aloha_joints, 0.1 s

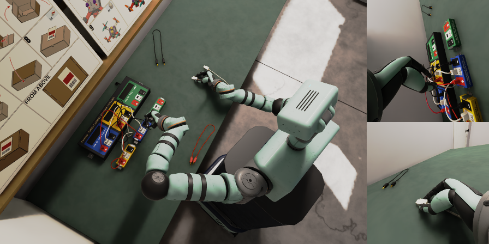R joints 20 15 -26 101 -6 -69 138, 568 -137 10, 69 47 -55, 56 -83 0, 5, tips 13 26 105, 13 50 106, 6 37 56. L joints 98 72 -103 124 55 -79 75, 522 260 142, 32 56 -77, -87 49 0, 8, tips 13 -24 105, 13 -54 105, 5 -37 62. Torso joints 262. Base. Camera 156 547 1333, 20 -32 -93, -72 -69 8
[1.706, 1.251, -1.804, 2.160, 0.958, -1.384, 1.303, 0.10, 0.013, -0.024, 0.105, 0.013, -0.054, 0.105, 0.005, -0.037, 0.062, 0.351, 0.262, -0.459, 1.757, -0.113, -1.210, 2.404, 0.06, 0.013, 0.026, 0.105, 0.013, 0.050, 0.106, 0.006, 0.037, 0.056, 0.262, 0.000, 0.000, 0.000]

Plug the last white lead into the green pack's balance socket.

[1.706, 1.251, -1.804, 2.161, 0.958, -1.385, 1.303, 0.10, 0.013, -0.025, 0.105, 0.013, -0.053, 0.105, 0.005, -0.037, 0.063, 0.356, 0.256, -0.441, 1.801, -0.073, -1.254, 2.371, 0.00, 0.014, 0.041, 0.099, 0.016, 0.035, 0.099, 0.006, 0.037, 0.054, 0.262, 0.000, 0.000, 0.000]
